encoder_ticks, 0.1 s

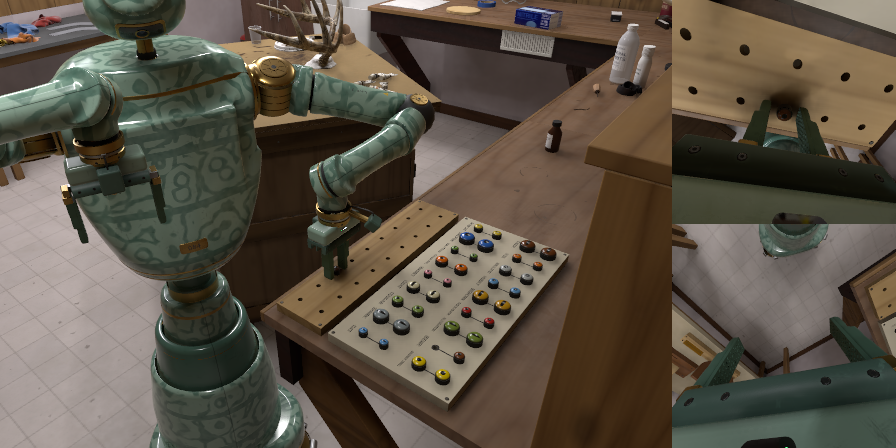R joints 115 38 -85 127 -105 116 -128, 324 -127 236, 0 0 -100, 0 100 0, 110. L joints 70 63 -84 133 -142 104 61, 328 248 13, 0 0 -100, 40 -91 0, 33. Torso joints 380. Base. Camera 1139 -138 699, -76 36 -54, 45 89 -3
3358,2486,1081,3493,850,3362,587,110,2843,2769,1096,3563,435,3227,2745,33,380,0,0,2048

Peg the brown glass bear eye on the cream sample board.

3358,2486,1080,3493,850,3362,587,110,2842,2768,1095,3561,435,3227,2745,0,380,0,0,2048
